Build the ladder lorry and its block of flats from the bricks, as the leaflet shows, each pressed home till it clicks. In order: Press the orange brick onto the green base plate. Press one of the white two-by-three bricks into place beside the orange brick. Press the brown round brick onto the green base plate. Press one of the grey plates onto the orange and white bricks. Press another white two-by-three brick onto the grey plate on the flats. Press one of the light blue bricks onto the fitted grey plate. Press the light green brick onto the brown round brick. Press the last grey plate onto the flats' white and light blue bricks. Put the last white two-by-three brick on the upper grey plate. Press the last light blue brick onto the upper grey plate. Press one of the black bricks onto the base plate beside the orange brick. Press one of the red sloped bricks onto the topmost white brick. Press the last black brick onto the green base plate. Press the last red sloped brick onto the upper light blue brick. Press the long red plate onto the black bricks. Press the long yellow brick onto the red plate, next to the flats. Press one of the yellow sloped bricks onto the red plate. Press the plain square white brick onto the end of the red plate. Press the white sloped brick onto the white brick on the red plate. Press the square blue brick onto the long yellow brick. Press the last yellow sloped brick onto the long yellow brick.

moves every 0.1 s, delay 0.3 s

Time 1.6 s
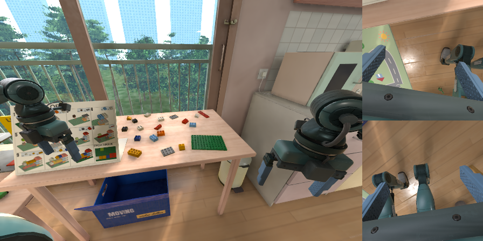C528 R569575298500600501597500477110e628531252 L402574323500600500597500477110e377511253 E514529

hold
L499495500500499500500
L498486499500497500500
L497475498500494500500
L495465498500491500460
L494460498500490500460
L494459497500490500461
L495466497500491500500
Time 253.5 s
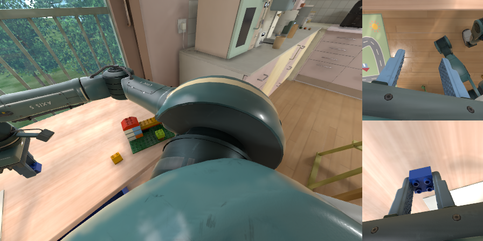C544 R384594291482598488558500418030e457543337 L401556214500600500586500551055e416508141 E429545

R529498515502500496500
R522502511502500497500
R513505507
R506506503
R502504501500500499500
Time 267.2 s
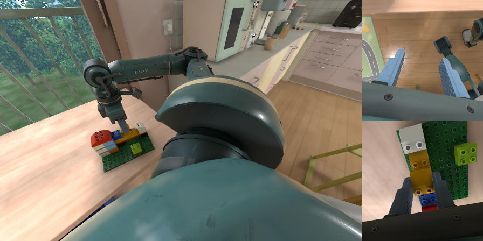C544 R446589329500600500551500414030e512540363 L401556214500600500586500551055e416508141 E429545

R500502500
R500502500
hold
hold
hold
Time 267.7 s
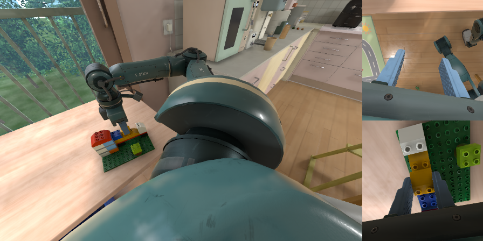C544 R446591329500600500551500414030e512540363 L401556214500600500586500551055e416508141 E429545

R498501498500500501500
R496502497500500502500
R496503498
R498503499
R500504500
R500504500
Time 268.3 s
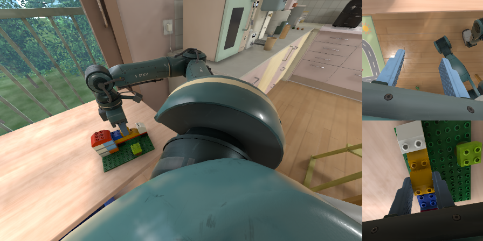C544 R444592328498600500551501414030e512540363 L401556214500600500586500551055e416508142 E429545

R500507500
R500510500
R500512500
R500514500
R500515500
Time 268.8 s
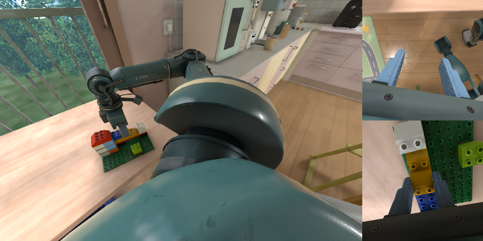C544 R444594328498600501551501414030e511541363 L401556214500600500586500551055e416508142 E429545

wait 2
R500508500
R500502500499500500510
R500501500499500500508
R500500500500500501500
R500498500
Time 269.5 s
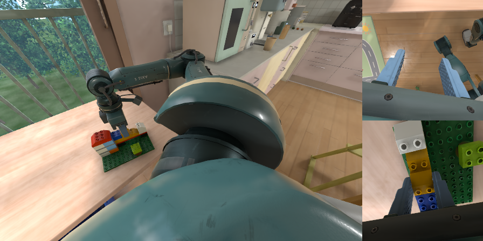C544 R444593328499600501551501414031e511541363 L401556214500600500586500551055e416508142 E429545

hold
hold
hold
R500492500
R501482499
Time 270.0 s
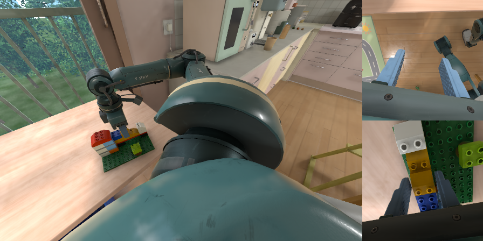C544 R444594328499600501551501414038e511541363 L401556214500600500586500551055e416508141 E429545

R505472496
R511466493500500500532e504489501
R519463488e508487499
R525461485
R526465484
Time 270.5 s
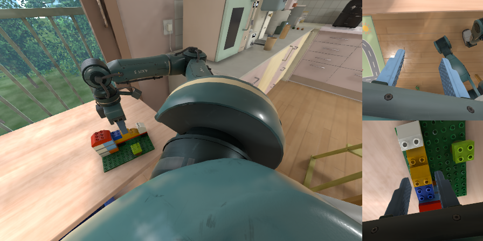C544 R446585327498600501551501414038e512540363 L401556214500600500586500551055e416508141 E429545

R523471486
R519478488
R515485490
R510493494
R505499497
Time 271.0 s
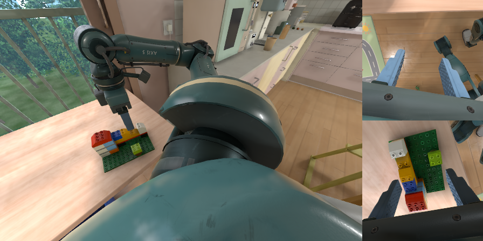C544 R458568320498600501551502414070e516535363 L401556214500600500586500551055e416508141 E429545

hold
hold
hold
hold
hold
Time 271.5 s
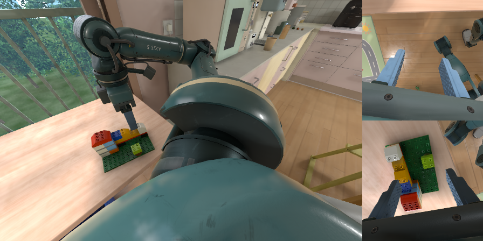C544 R461566318498600501551502414070e517534363 L401556214500600500586500551055e416508141 E429545

hold
hold
hold
hold
hold
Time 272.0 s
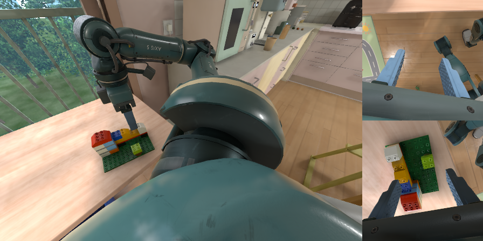C544 R461566318498600501551502414070e517534363 L401556214500600500586500551055e416508141 E429545

hold
hold
hold
hold
hold
